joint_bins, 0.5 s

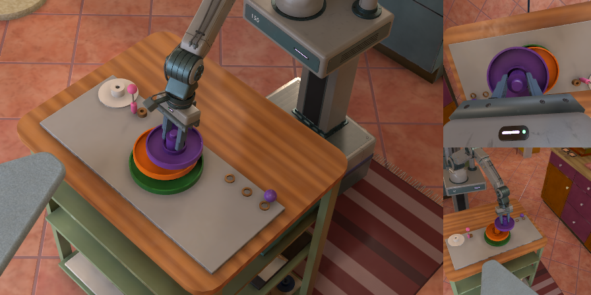R joints -18 46 0 74 -3 47 18, 698 200 171, 21 3 -98, 4 -100 -2, 39. Torso joints 528. Camera 1395 1144 1577, -43 -47 -77, -76 65 3

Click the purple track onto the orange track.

133 119 125 152 126 111 122 0 128
